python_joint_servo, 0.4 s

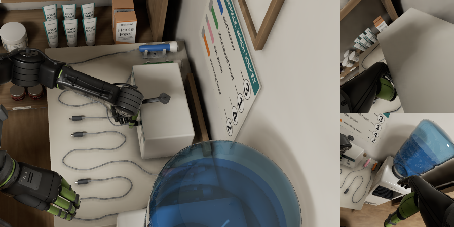R joints 109 18 -76 108 -104 103 -93, 425 3 378, 0 0 -100, 100 0 0, 96, tips 15 -12 123, 21 106 124, 4 106 125, -13 107 122, -28 104 102. L joints 59 37 -53 62 39 -103 121, 566 394 58, 11 -21 -97, 27 -93 23, 8, tips 14 -37 123, 20 -61 126, 4 -59 125, -13 -56 122, -27 -56 109. Torso joints 436. Base. Camera 598 -342 1309, 6 53 -84, 99 8 12
right.servo_j([1.909, 0.310, -1.319, 1.885, -1.808, 1.803, -1.631])
right.gripper.move(0.096)
right.move_thumb(0.015, -0.012, 0.123)
right.move_index(0.021, 0.106, 0.124)
right.move_middle(0.004, 0.106, 0.125)
right.move_ring(-0.013, 0.107, 0.122)
right.move_little(-0.028, 0.104, 0.102)
left.servo_j([1.034, 0.643, -0.932, 1.076, 0.683, -1.794, 2.110])
left.gripper.move(0.008)
left.move_thumb(0.014, -0.037, 0.123)
left.move_index(0.020, -0.061, 0.126)
left.move_middle(0.004, -0.059, 0.125)
left.move_ring(-0.013, -0.056, 0.122)
left.move_little(-0.027, -0.056, 0.109)
torso.move(0.436)
base.move(0.000, 0.000, 0.000)

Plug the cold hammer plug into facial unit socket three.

right.servo_j([1.907, 0.309, -1.321, 1.880, -1.810, 1.801, -1.635])
left.servo_j([1.054, 0.621, -0.936, 1.026, 0.672, -1.771, 2.092])
left.gripper.move(0.000)
left.move_thumb(0.018, -0.061, 0.113)
left.move_index(0.020, -0.043, 0.119)
left.move_middle(0.004, -0.052, 0.122)
left.move_ring(-0.012, -0.053, 0.121)
left.move_little(-0.027, -0.055, 0.109)
